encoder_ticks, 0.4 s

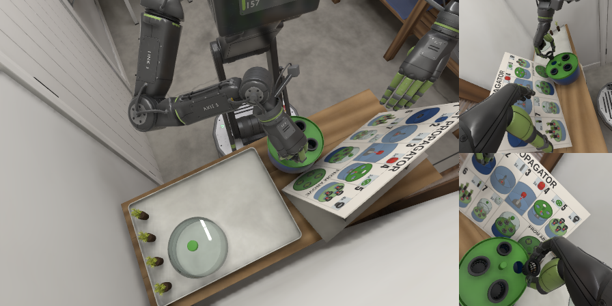R joints 45 32 -57 125 34 -87 43, 417 -47 144, 0 1 -100, 89 46 0, 33, tips 15 22 124, 24 70 125, 7 71 125, -9 41 60, -21 40 54. L joints 28 78 -24 130 90 -63 -9, 363 249 218, 1 1 -100, -60 80 0, 96, tips 15 12 123, 21 -106 124, 4 -106 125, -13 -107 122, -28 -104 102. Torso joints 463. Base. Camera 654 -213 811, -38 2 -93, 27 96 -9
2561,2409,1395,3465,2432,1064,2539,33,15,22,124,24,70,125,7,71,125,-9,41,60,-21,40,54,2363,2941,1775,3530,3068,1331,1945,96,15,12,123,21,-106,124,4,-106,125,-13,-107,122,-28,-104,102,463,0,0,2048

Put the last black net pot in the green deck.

2556,2379,1373,3444,2408,1070,2539,18,16,29,124,23,67,125,6,68,125,-10,41,60,-21,40,54,2363,2941,1775,3530,3068,1331,1945,96,15,12,123,21,-106,124,4,-106,125,-13,-107,122,-28,-104,102,463,0,0,2048
